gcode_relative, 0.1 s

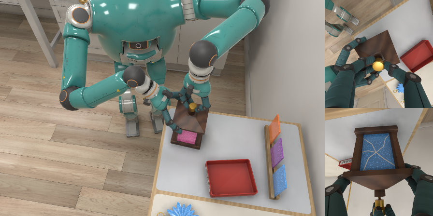R 535 101 905, 29 66 -69, -91 41 1, 110, tips 0 -65 145, 12 60 146, -12 63 147. L 550 130 981, 1 0 -100, 79 61 1, 18, tips 0 18 145, 12 -16 147, -12 -17 147. Base. Camera 1018 -67 1691, -55 11 -83, 17 98 1

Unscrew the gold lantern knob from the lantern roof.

T1 G91 G1 X0.0 Y0.0 Z0.0 A0.0 B0.0 C0.0 S94.8
T2 G91 G1 X-0.5 Y0.3 Z0.4 A0.0 B0.0 C12.6 S3.1
